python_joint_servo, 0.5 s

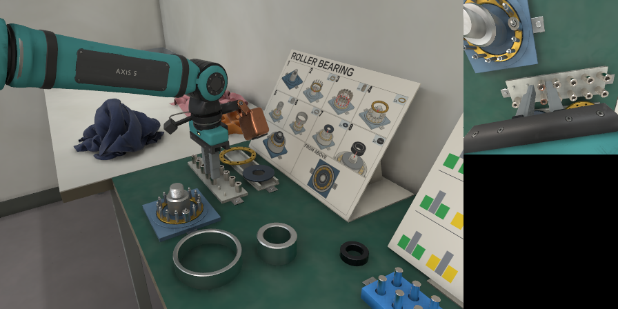R joints 11 14 95 0 71 10, 771 -140 45, 0 0 -100, 37 93 0, 23. Camera 194 -679 486, 69 57 -45, 61 -79 -6
arm.servo_j([0.194, 0.242, 1.657, 0.000, 1.241, 0.182])
arm.gripper.move(0.023)

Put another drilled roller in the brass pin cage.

arm.servo_j([0.193, 0.249, 1.669, 0.002, 1.217, 0.180])
